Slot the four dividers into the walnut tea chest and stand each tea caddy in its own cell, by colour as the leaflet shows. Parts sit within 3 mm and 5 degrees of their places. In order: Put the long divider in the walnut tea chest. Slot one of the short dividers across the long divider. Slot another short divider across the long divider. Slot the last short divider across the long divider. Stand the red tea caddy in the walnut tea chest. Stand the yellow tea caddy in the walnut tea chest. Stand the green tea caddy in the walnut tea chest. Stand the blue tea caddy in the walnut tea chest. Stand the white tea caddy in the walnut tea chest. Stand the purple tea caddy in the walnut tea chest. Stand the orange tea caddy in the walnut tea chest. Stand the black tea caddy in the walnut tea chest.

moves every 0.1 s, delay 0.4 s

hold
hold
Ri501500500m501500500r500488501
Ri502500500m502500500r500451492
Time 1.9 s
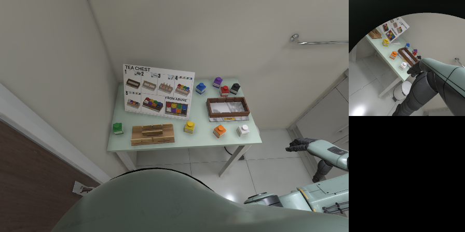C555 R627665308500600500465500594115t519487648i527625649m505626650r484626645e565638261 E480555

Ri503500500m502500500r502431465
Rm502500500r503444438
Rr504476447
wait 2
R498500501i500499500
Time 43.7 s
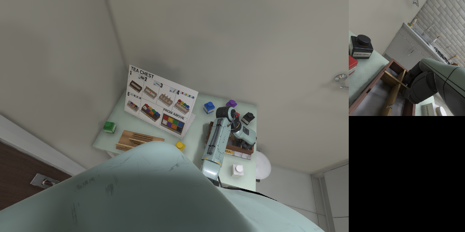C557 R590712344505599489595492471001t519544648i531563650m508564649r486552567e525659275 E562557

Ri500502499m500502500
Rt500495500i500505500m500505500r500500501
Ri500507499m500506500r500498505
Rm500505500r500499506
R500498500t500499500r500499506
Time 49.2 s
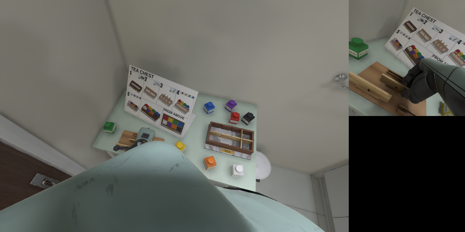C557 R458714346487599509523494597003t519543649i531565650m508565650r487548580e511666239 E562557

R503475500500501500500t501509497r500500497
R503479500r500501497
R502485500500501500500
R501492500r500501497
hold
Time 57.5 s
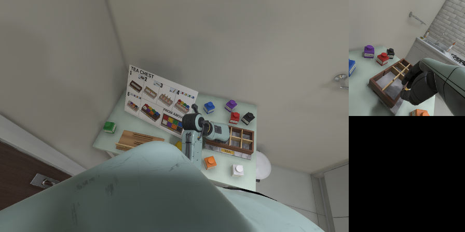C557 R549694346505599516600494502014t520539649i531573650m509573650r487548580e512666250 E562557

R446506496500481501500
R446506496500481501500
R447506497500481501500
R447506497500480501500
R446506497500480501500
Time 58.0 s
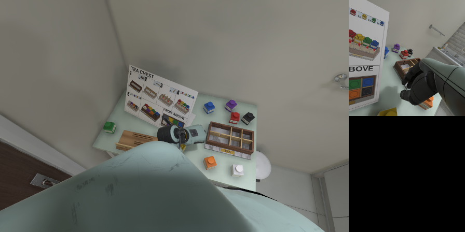C557 R520696344500599516593494535014t520539649i531573650m509573650r487548580e511666239 E562557

R446506497499481501500
R446506497499481501500
R446506497500481501500
R446506497500481501500
R446506497500481501500
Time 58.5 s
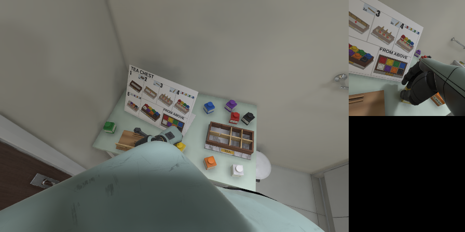C557 R490699342495599516575493566014t520539649i531573650m509573650r487548580e512666236 E562557

R447507497499481501500
R448508497499482501500
R455509497500484501500
R466509498500487501500
R481507498500493501500
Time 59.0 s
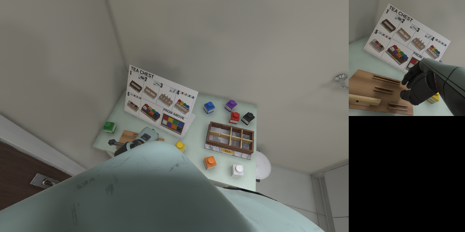C557 R461702340491599513547493588014t520539649i531573650m509573650r487548580e510666240 E562557

R493505499
R499503500
hold
hold
R500506500500499500500
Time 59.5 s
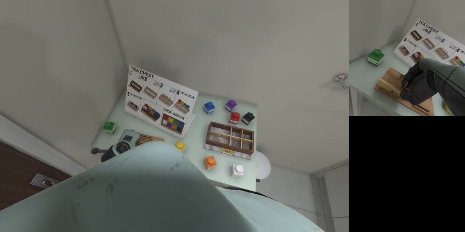C557 R440706338488599509524494597014t520539649i531573650m509573650r487548580e505666244 E562557

R501513500
R501516500
R501515500t500502500i500497500m500498500
R500509500t500505500i500494500m500495500
R500504500t500505500i500494500
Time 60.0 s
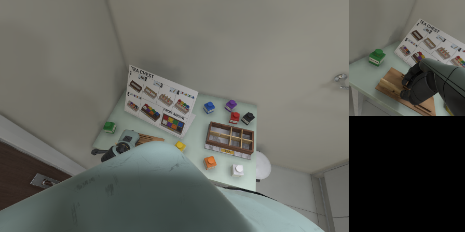C557 R440708339488599509523494597014t520539649i531573650m509573650r487548580e506666244 E562557

Rt500505500i500493500m500495500
Rt500505500i500494500m500495500
Rt499500500i500498499m500495500
Rt500503498i499496498m499499499
Rt501508497i499495498m499499498r500500498
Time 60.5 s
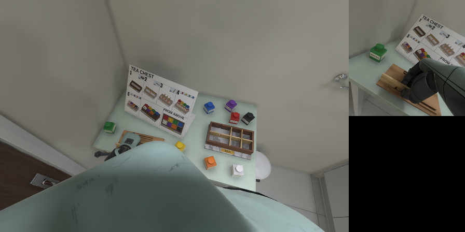C557 R440714339488599509523494597006t520543649i531568650m509569650r487548580e506666243 E562557

Rt501513496i499494498m499498498r500500496
R500499500m500496498
R500494500i498494498r500500496
R501487500r500500497
R504480500500501500500r500500497
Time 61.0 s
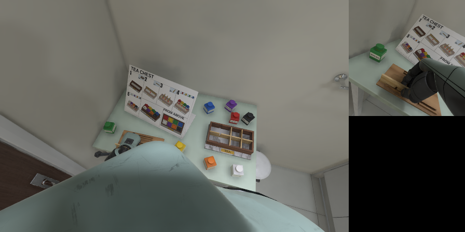C557 R440714339488599509523494597001t520544649i531564650m508566649r487548579e506666243 E562557

R507476500500502500500r500501497
R507479500500502500500
R505486501500502500500r500501497
R503493501
Rr500501497
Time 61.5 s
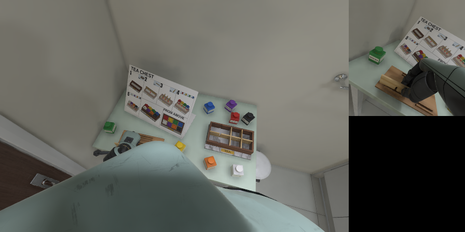C557 R441708339488599510524493597000t519545649i531564650m508566649r487548573e506666243 E562557

hold
hold
R504491500500502500500r500502499
R510483501500505500500
R520481502500508500500
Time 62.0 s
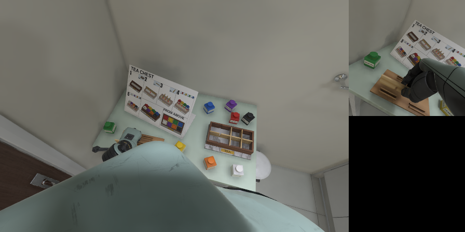C557 R443702339488599510527493596000t519545649i531564650m508566649r487550569e506666244 E562557

R528482502500511500500
R534485502501513500500
R539488503501515500500
R542490504501516501500
R544491504501517501500
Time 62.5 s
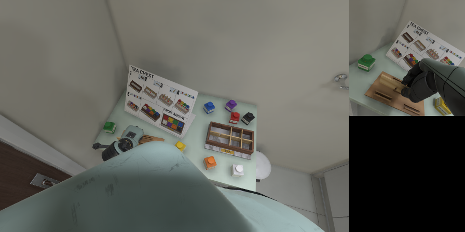C557 R448696339488599511533493594000t519545649i531564650m508566649r487552567e506666244 E562557

R547492504501519500500
R548493504501519500500
R547494504501519500500
R547493504502519500500
R548493504502519500500
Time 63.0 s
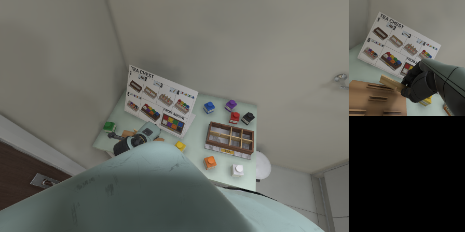C557 R469689342490598516558493581000t519545649i531564650m508566649r487552567e509666241 E562557

R548493504501519500500
R547493505501519500500
R547493505501519499500
R548494504501519499500
R548493505501519500500
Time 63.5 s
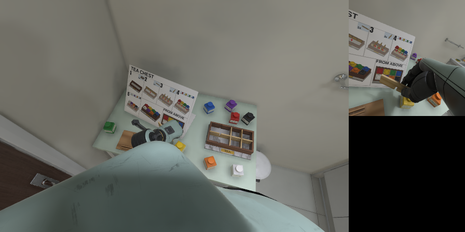C557 R495685344494598521583493555000t519545649i531564650m508566649r487552567e510666240 E562557

R547493505501520500500
R547494505502520500500
R548496505502519500500
R548500505501519500500
R547507505501519500500
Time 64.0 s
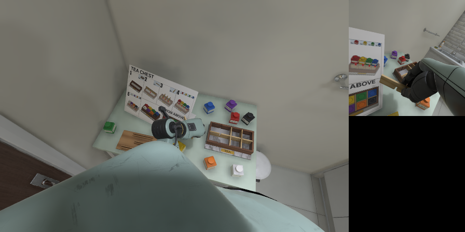C557 R522681347501597524597494523000t519545649i531564650m508566649r487552567e509666246 E562557

R546515505501518500500
R539527504501515500500
R529537503501512499500
R516537501501507499500
R506530500
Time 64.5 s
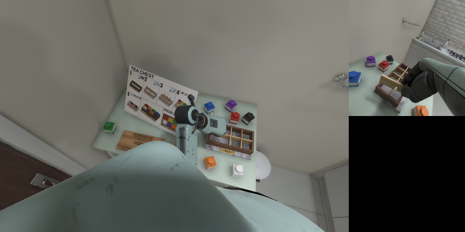C557 R548681350508597525599496487000t519545649i531564650m508566649r487552567e511665257 E562557

R501518500500501499500
R500507500
hold
R500501500
hold
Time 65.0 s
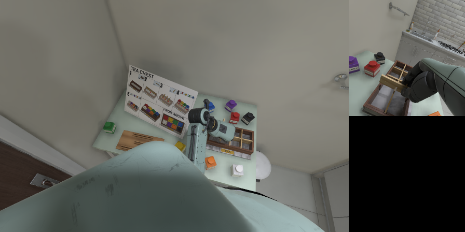C557 R561699351512596524595496469000t519545649i531564650m508566649r487552567e514664259 E562557

R500500500
hold
hold
R500502500
R500504500
R500506500500501500500
